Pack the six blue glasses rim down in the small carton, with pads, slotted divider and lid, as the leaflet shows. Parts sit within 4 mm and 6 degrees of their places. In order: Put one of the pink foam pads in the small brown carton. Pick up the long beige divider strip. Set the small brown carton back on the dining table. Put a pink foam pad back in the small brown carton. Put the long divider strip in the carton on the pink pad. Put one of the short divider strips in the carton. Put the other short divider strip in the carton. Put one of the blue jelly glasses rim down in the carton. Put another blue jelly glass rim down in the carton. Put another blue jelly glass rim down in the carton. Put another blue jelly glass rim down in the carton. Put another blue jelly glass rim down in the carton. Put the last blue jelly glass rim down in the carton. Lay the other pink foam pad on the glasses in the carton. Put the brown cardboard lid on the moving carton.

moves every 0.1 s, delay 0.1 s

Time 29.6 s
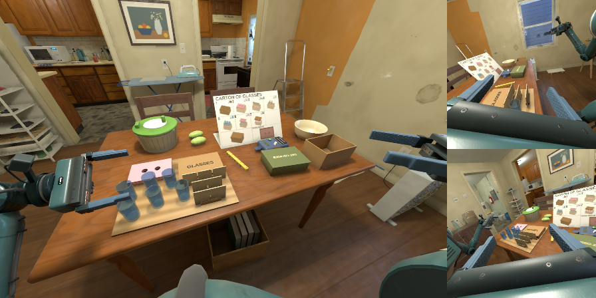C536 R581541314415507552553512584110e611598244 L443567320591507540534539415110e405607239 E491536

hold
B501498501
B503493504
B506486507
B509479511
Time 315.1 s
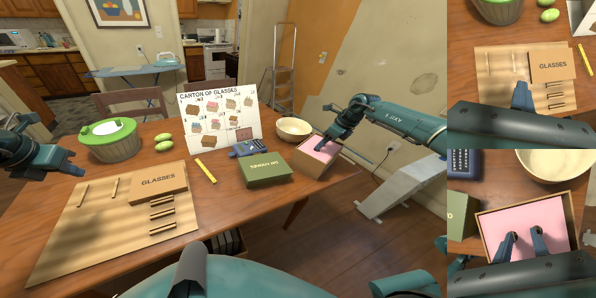C540 R606600376484596521579500561036e620544290 L403583322504591541600496501000e367541233 E491540

R446500492499503503500 L503541519499488493500
R445501492500504503500 L504541519499488493500
R445501491500504503500 L504540519498488493500
R446501491499504503500e492499510 L503538518498489494500
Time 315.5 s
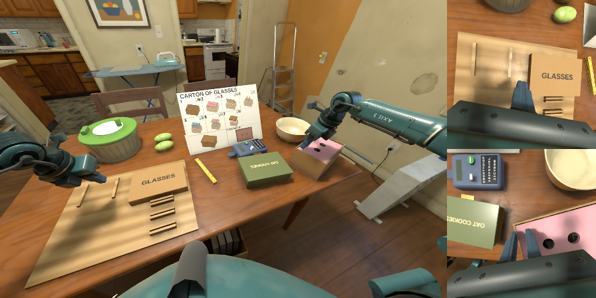C540 R585598373482596522582503557014e620544290 L405600330506592539597485519000e368545241 E491540

R446503492499504503500e490498512 L502526512499493496500
R446505492500504503500 L501513506500496498500
R446506491500503503500 L501504502
R447507491499503503500
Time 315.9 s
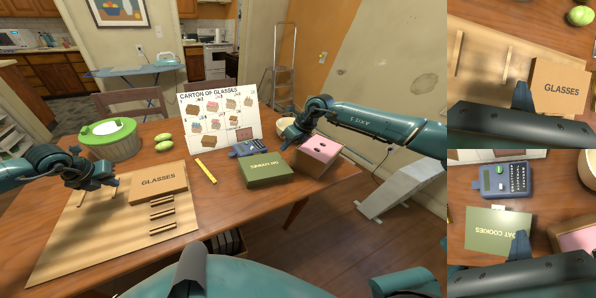C540 R562599369480595522585506552000e615544296 L406612335508592538593480530000e370549248 E491540

R447508491499504503500 L500500500
R446508491500504503500
R446507491500504502500
R447507492500504502500e472503520
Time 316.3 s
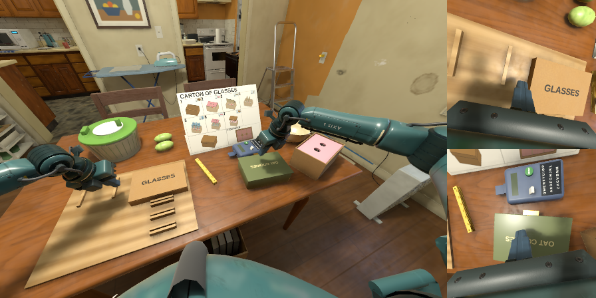C540 R539602366477595523588510547000e607546304 L406612336508592538593480530000e370550248 E491540

R447508492500504503500e469502520
R446507492500503503500
R446507491500503503500
R447507491500504503500
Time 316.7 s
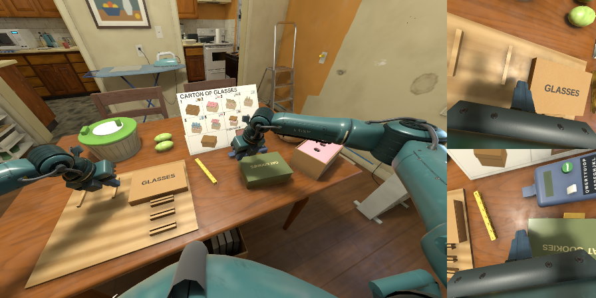C540 R516606363475594524590513542000e594548312 L406612336508592538593480530000e370550248 E491540

R447508491499504503500
R447507491499504503500
R447507492500504502500
R447507492500504502500
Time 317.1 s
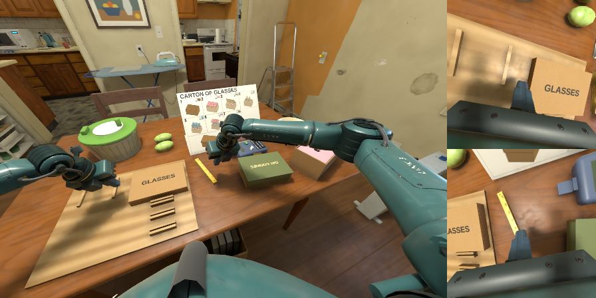C540 R493609359473593524591517537000e577551318 L406612336508592538593480530000e370550248 E491540

R446507491500503503500
R450506492500503503500
R466505494500503502500
R484502497
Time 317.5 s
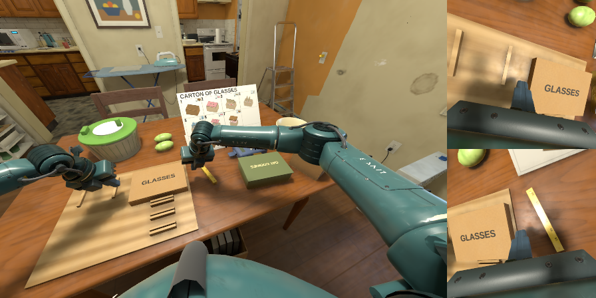C540 R470612356471592525593520532000e557554320 L406612336508592538593480530000e370550248 E491540

R495501499
hold
R499500500
hold
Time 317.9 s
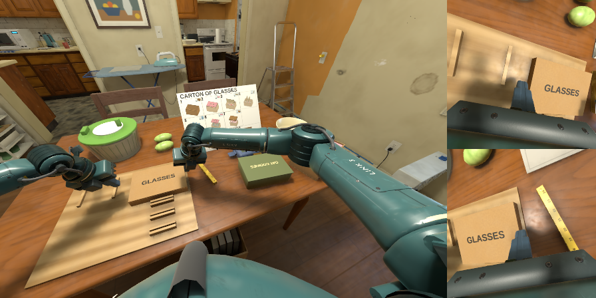C540 R466613355471592526593521530000e553555320 L406612336508592538593480530000e370550248 E491540

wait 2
R503510503 L506511503
R505520506e501506499 L511522505
R503523504 L511525505e504506511
R498518500501500500500 L507521503
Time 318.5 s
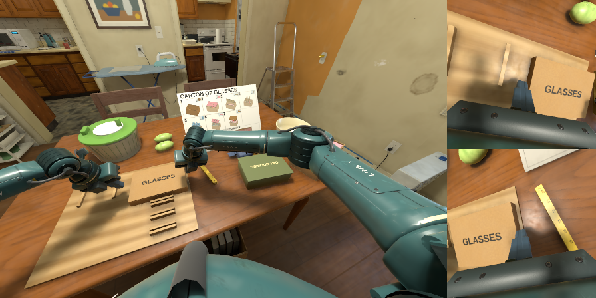C540 R467617356471592526593521530000e553557320 L408617337508592538593480530000e371551250 E491540

R494512497 L506513502
R494506498 L507508502
R496502499
hold
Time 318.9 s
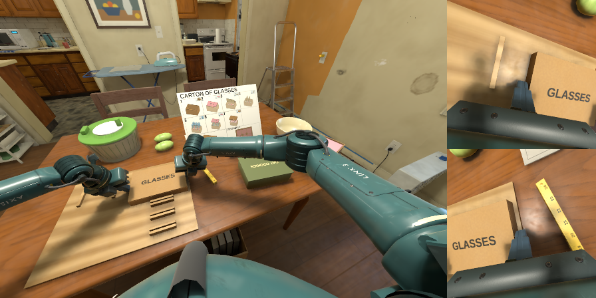C540 R465622356471592527593520531000e551559319 L411623338508592538593480530000e373553253 E491540

hold
L502501500
R497500498 L504501501
R495500498 L506500502
R493500497 L507500502
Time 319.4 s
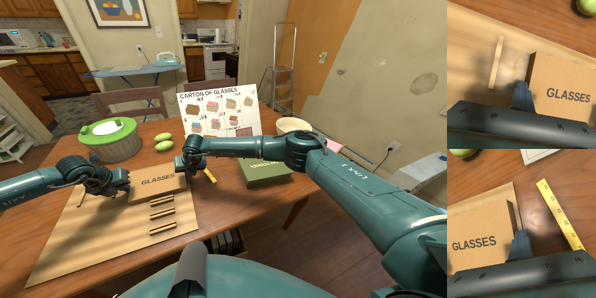C540 R465622356471592527593520530000e551559319 L411623338507592538593480531000e373553254 E491540

L507500502
R493501497 L507500502501501498500
R493501497 L508500502
R492501497
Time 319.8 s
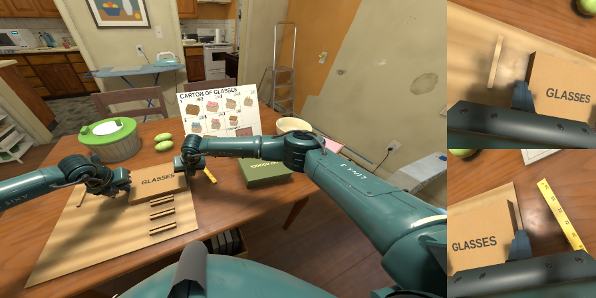C540 R464622356472592527594519530000e550559319 L412623338506592538593481531000e373553254 E491540

L508500502
hold
hold
R493489496 L509489502
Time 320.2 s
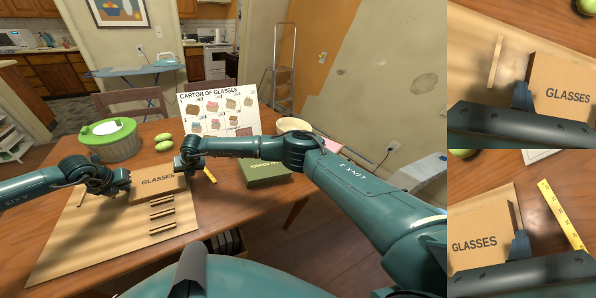C540 R464622356473592528594519530000e549559319 L412623338506592538593481531000e373553254 E491540

R495477496 L511477502
R502468497 L517468503
R510467498 L525467504
R517467500 L532467505
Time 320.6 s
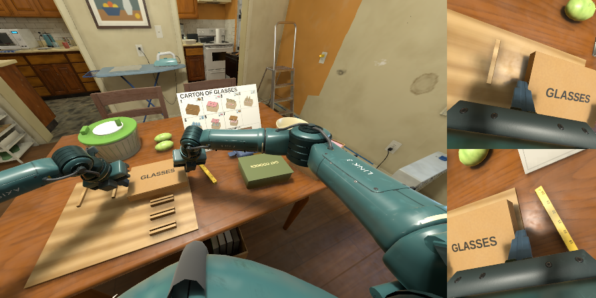C540 R467613357473592528594518529000e552555320 L415614338506592538593481531000e373551254 E491540

R520468499 L536468505
R522468499 L537468504
R522468499 L537468504
R522468500 L536468505e510489521
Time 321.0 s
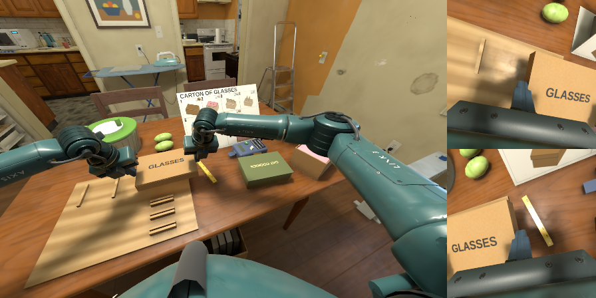C540 R479600358473592528594518529000e563548321 L426601340506592538593481532000e375548260 E491540

R520470499 L534470504e511488521
R510481498 L524481503
R499493497
L507498502
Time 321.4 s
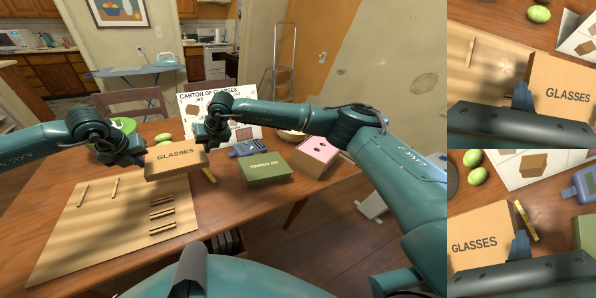C540 R487591359473592528594519530000e573543320 L435592341506592538593481532000e378544267 E491540

R493498496
hold
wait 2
B500498500
B500496500
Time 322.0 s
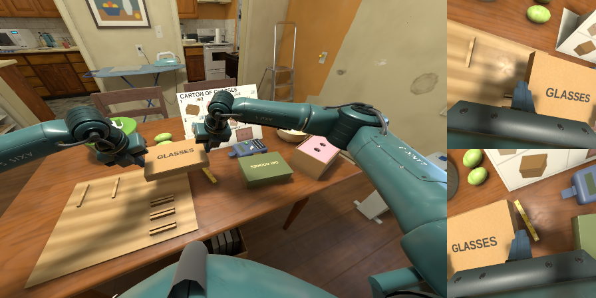C540 R487591359473592528594518529000e573543320 L435592341506592538593481532000e379544267 E491540

B500495500
B499494500
B499493500
B499491500
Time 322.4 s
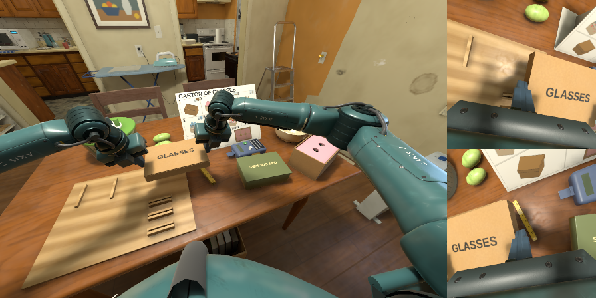C540 R487591359473592528594518529000e573543320 L435592341506592538593481532000e379544267 E491540

B500490500
B500490500
B499490500
B499490500
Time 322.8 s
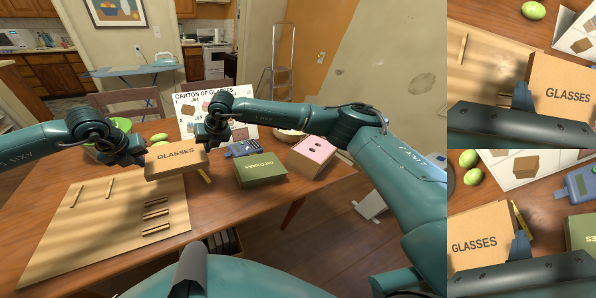C540 R487591359473592528594518529000e574543320 L435592341506592538593481532000e379544267 E491540

B499490499
B499490499
B499491500
B500492500
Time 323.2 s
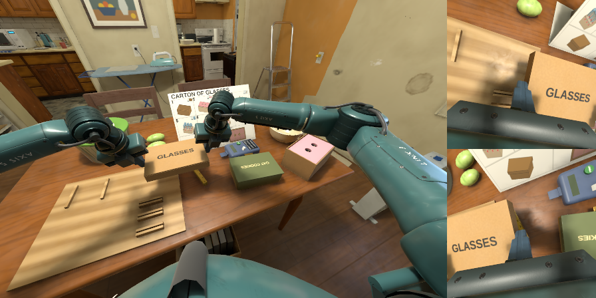C540 R487591359473592528594518529000e573543320 L435592341506592538593481532000e379544267 E491540

B500493500
B500495500
B500496500
hold
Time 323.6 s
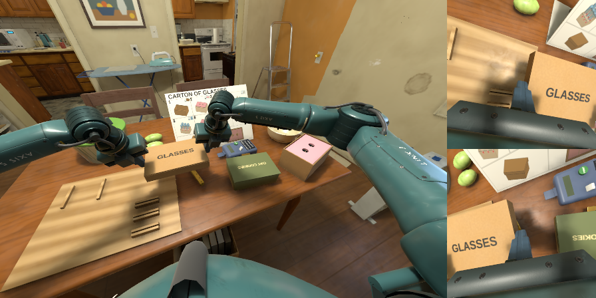C540 R487591359473592528594519529000e573543320 L435592341506592538593481532000e378544267 E491540

hold
B499499500
B499497500
B500495500
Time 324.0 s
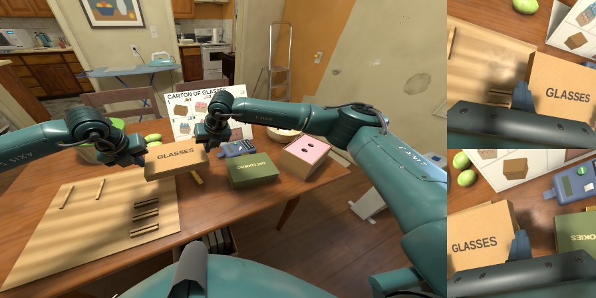C540 R487591359473592528594518529000e573543320 L435592341506592538593481532000e379544267 E491540

B500494500
B500493500
B499492500
B499491500
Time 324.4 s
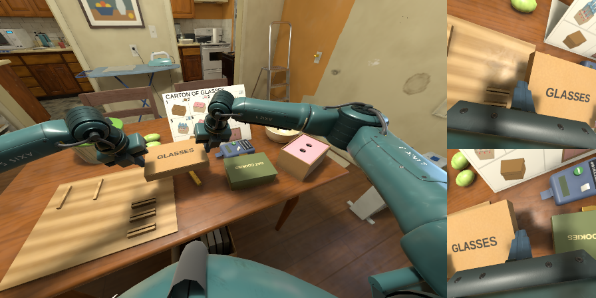C540 R487591359473592528594518529000e573543320 L435592341506592538593481532000e379544267 E491540

B499490500
B500490499
B500490499
B499490500
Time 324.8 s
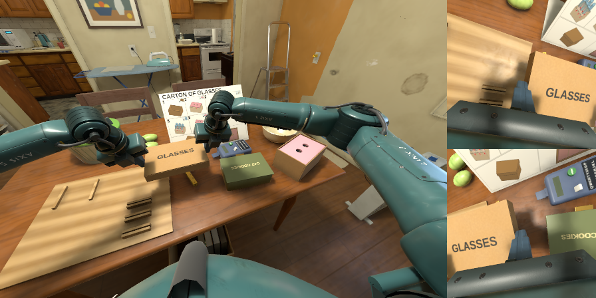C540 R487591359473592528594518529000e574543320 L435592341506592538593481532000e379544267 E491540

B499490500
B499491500
B500492500
B500493500
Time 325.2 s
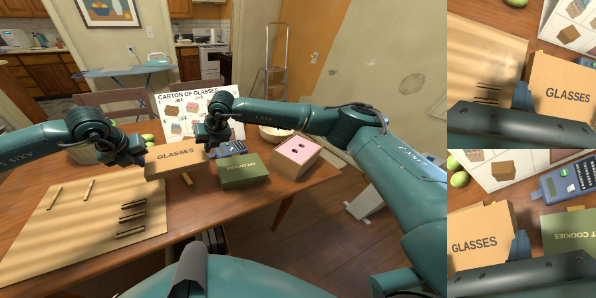C540 R487591359473592528594518529000e573543320 L435592341506592538593481532000e378544267 E491540

B500495500
B499496500
hold
hold
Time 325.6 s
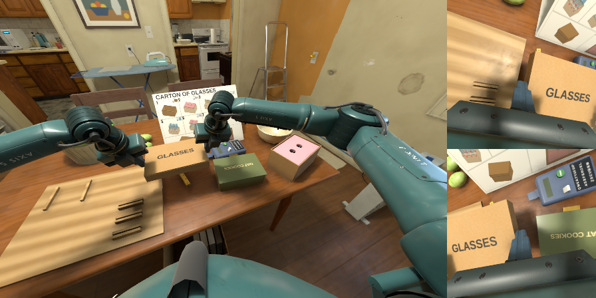C540 R487591359473592528594518529000e573543320 L435592341506592538593481532000e378544267 E491540

B500499500
B500497500
B500495500
B500494499
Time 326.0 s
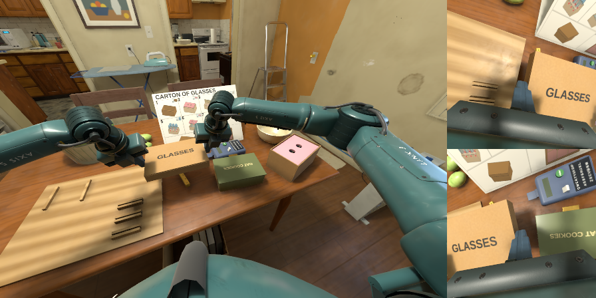C540 R487591359473592528594518529000e573543320 L435592341506592538593481532000e379544267 E491540

B499493499
B499491500
B499490500
B500490500
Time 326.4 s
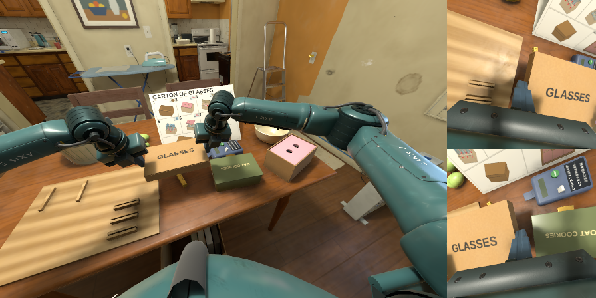C540 R487591359473592528594518529000e573543320 L435592341506592538593481532000e379544267 E491540

B500490500
B499490500
B499490500
B499490500
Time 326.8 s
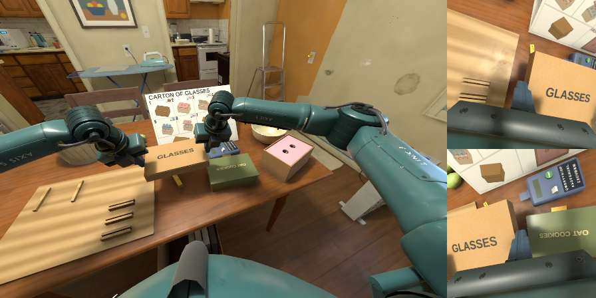C540 R487591359473592527594518529000e573543320 L435592341506592538593481532000e379544267 E491540

B500491500
B500492499
B500494499
B499495500
